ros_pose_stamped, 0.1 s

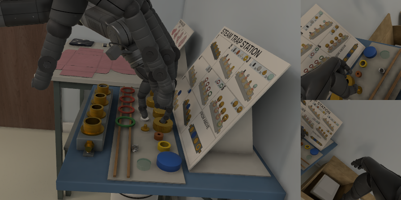R 472 -340 283, 0 0 -100, 100 0 0, 96, tips 15 -12 123, 21 106 124, 4 106 125, -13 107 122, -28 104 102. L 600 14 60, -1 0 -100, -90 44 1, 20, tips 15 -22 124, 15 -72 125, 7 -43 74, -10 -40 66, -21 -39 59. Base. Camera 478 -603 386, 15 90 -41, 99 -12 11
right_pose: {position: {x: 0.4723, y: -0.3401, z: 0.2830}, orientation: {x: -0.707, y: -0.707, z: 0.001, w: 0.001}}
right_gripper: {position: 0.0960}
right_thumb: {thumb_x: 0.0150, thumb_y: -0.0120, thumb_z: 0.1231}
right_index: {index_x: 0.0211, index_y: 0.1057, index_z: 0.1242}
right_middle: {middle_x: 0.0040, middle_y: 0.1063, middle_z: 0.1253}
right_ring: {ring_x: -0.0125, ring_y: 0.1067, ring_z: 0.1216}
right_little: {little_x: -0.0281, little_y: 0.1044, little_z: 0.1022}
left_pose: {position: {x: 0.5997, y: 0.0143, z: 0.0595}, orientation: {x: 0.529, y: -0.849, z: -0.004, w: 0.003}}
left_gripper: {position: 0.0203}
left_thumb: {thumb_x: 0.0153, thumb_y: -0.0224, thumb_z: 0.1241}
left_index: {index_x: 0.0149, index_y: -0.0720, index_z: 0.1252}
left_middle: {middle_x: 0.0066, middle_y: -0.0432, middle_z: 0.0740}
left_ring: {ring_x: -0.0097, ring_y: -0.0401, ring_z: 0.0656}
left_little: {little_x: -0.0214, little_y: -0.0388, little_z: 0.0594}
base: {forward: 0.0000, left: 0.0000, turn_left: 0.000}

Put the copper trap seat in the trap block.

right_pose: {position: {x: 0.4725, y: -0.3406, z: 0.2828}, orientation: {x: -0.707, y: -0.707, z: 0.000, w: 0.001}}
left_pose: {position: {x: 0.6138, y: -0.0039, z: 0.0501}, orientation: {x: 0.523, y: -0.852, z: -0.002, w: -0.001}}
left_gripper: {position: 0.0202}
left_thumb: {thumb_x: 0.0154, thumb_y: -0.0222, thumb_z: 0.1241}
left_index: {index_x: 0.0147, index_y: -0.0719, index_z: 0.1252}
left_middle: {middle_x: 0.0065, middle_y: -0.0434, middle_z: 0.0737}
left_ring: {ring_x: -0.0098, ring_y: -0.0401, ring_z: 0.0656}
left_little: {little_x: -0.0212, little_y: -0.0387, little_z: 0.0594}
base: {forward: 0.0001, left: 0.0000, turn_left: 0.000}
